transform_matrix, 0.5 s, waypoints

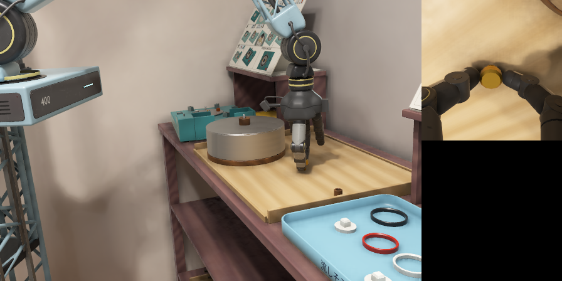R 700 204 40, 0 0 -100, 16 99 0, 27, tips 0 -27 176, 30 120 161, 0 23 177, -30 123 158. Camera 700 -925 402, -20 95 -26, 98 18 -7
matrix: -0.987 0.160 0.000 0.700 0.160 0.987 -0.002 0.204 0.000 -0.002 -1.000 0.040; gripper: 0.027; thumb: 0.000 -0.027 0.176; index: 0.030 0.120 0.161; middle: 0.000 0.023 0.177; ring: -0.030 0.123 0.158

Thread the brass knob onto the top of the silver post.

matrix: -0.988 0.156 0.003 0.700 0.156 0.988 0.001 0.205 -0.002 0.001 -1.000 0.051; gripper: 0.009; thumb: 0.000 -0.015 0.172; index: 0.030 0.109 0.169; middle: 0.000 0.006 0.172; ring: -0.030 0.109 0.169
